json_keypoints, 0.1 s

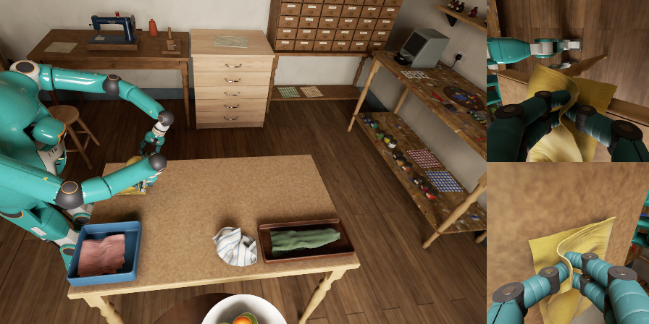R 453 -95 36, -47 31 -83, -87 0 49, 0, tips 0 -5 143, 12 4 145, -12 1 145. L 461 97 32, -50 -9 -86, 87 0 -50, 0, tips 0 4 142, 12 -5 144, -12 -5 144. Base. Camera 731 -975 1000, 14 71 -69, 99 -13 7
{"right": {"points": [509.4, -131.8, 135.8, 461.9, -94.8, 31.5, 444.5, -94.8, 41.4], "thumb": [0.0, -4.5, 142.6], "index": [11.5, 3.8, 145.4], "middle": [-11.5, 1.3, 144.7]}, "left": {"points": [520.9, 107.8, 135.6, 470.1, 97.1, 27.0, 452.7, 97.1, 37.0], "thumb": [0.0, 3.8, 142.3], "index": [11.5, -5.4, 143.9], "middle": [-11.5, -5.3, 144.4]}, "base": [0.0, 0.0, 0.000]}

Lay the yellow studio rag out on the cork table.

{"right": {"points": [511.3, -131.6, 134.0, 463.6, -94.7, 29.8, 446.3, -94.7, 39.6], "thumb": [0.0, 9.3, 134.8], "index": [11.5, -9.4, 139.0], "middle": [-11.5, -9.0, 138.5]}, "left": {"points": [522.6, 107.9, 134.2, 471.7, 97.3, 25.6, 454.3, 97.2, 35.6], "thumb": [0.0, -9.3, 134.9], "index": [11.5, 4.1, 140.1], "middle": [-11.5, 5.9, 138.9]}}
